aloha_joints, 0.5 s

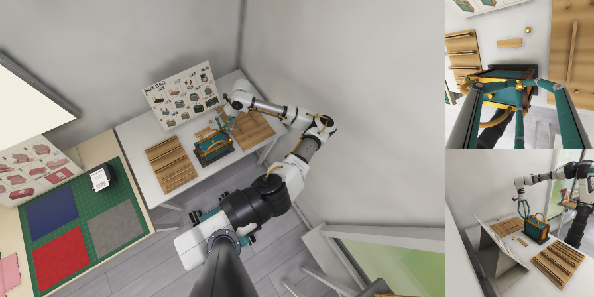R joints 43 71 -47 122 90 -83 168, 461 -287 149, 0 31 -95, -54 -80 -27, 15, tips 0 -14 199, 12 7 199, -13 7 199. Torso joints 425. Base. Camera 30 -38 1118, 31 -18 -93, -50 -87 0
[0.759, 1.237, -0.815, 2.135, 1.563, -1.441, 2.924, 0.09, 0.000, -0.014, 0.199, 0.012, 0.007, 0.199, -0.013, 0.007, 0.199, 0.425, 0.000, 0.000, 0.000]

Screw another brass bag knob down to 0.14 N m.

[0.757, 1.238, -0.814, 2.138, 1.561, -1.442, 2.778, 0.11, 0.000, -0.017, 0.200, 0.014, 0.008, 0.199, -0.015, 0.008, 0.200, 0.425, 0.000, 0.000, 0.000]
